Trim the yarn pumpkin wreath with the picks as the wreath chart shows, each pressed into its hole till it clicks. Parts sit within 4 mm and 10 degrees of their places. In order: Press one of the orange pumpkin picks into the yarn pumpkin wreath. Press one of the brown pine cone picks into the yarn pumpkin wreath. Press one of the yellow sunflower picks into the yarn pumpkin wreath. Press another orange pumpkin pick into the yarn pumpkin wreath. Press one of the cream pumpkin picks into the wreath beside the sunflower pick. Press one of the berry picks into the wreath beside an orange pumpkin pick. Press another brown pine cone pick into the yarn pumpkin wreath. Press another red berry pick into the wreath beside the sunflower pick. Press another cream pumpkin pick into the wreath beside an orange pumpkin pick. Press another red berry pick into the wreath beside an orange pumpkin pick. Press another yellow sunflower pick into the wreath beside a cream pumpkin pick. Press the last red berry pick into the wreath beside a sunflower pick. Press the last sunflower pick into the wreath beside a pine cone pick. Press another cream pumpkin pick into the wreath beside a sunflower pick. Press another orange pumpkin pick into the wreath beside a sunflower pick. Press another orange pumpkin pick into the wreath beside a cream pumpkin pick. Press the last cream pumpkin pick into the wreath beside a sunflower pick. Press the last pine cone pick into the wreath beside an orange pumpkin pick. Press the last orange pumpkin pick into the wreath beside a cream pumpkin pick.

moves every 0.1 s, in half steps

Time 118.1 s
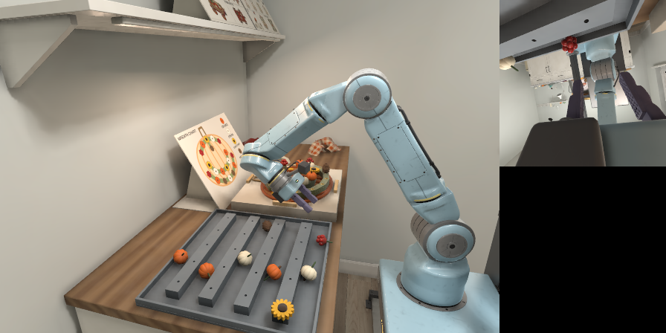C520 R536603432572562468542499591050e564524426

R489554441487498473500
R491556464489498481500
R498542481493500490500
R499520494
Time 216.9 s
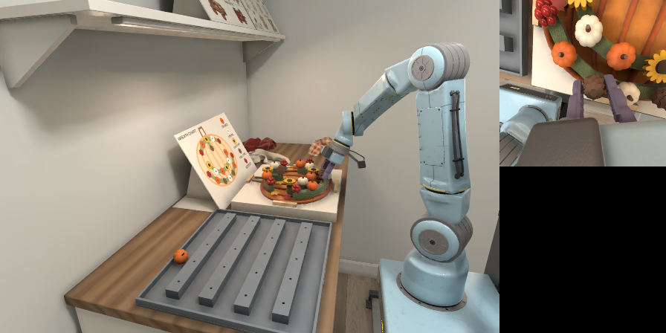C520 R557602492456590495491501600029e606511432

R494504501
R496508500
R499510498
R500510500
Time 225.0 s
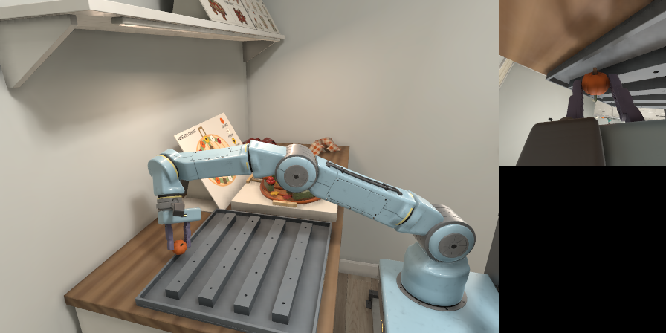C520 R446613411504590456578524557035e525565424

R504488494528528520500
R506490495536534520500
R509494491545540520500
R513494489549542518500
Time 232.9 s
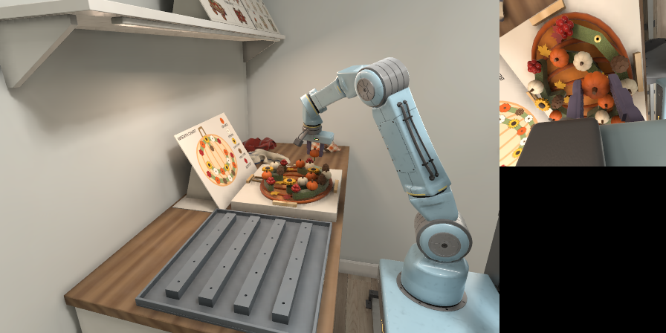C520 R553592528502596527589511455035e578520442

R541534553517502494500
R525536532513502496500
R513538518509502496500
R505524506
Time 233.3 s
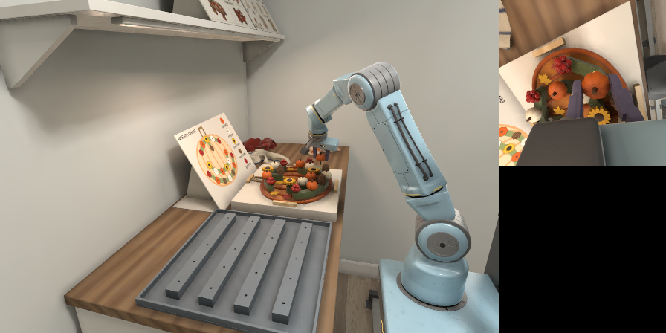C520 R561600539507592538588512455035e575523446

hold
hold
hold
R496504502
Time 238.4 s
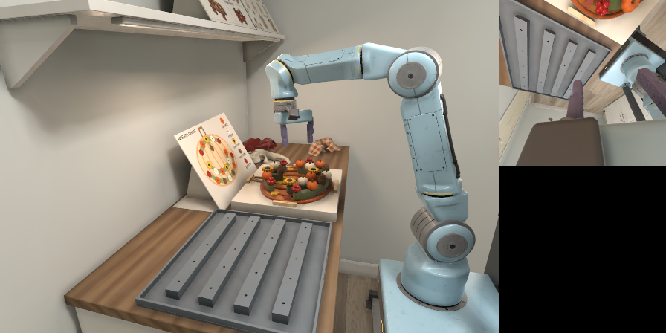C520 R523564465504599489594500534072e589513425

R494508483495492498500
hold
hold
hold
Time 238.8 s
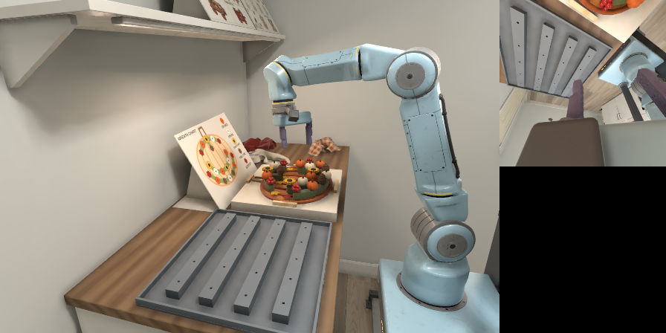C520 R523565462505599487593500538072e589514425

hold
hold
hold
hold
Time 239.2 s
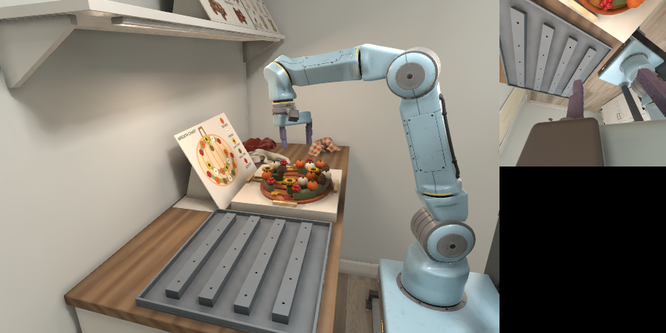C520 R523565462505599487593500538072e589514425

done
